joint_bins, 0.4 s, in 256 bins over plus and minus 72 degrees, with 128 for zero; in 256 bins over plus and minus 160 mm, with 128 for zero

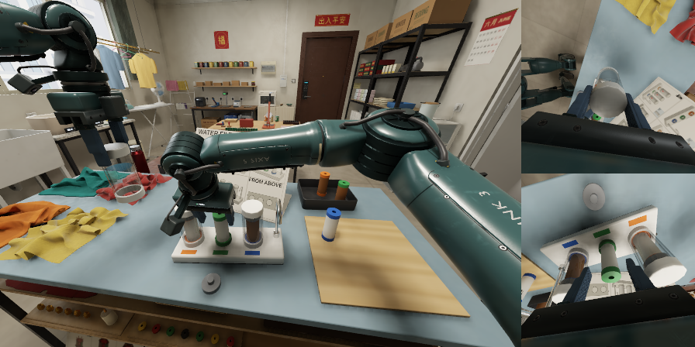R joints 110 1 -97 88 -91 87 -81, 457 70 135, 35 -7 -94, 20 98 1, 63. L joints 140 35 -125 73 -53 100 116, 494 269 298, 0 0 -100, 100 -4 0, 55. Torso joints 295. Base. Head -5 28. Camera 120 -8 432, 88 -8 -46, -9 -100 0

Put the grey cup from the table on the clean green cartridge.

128 123 128 147 128 128 152 145 128 128 128 128 128 128 128 104 128 128 128 128 128 128
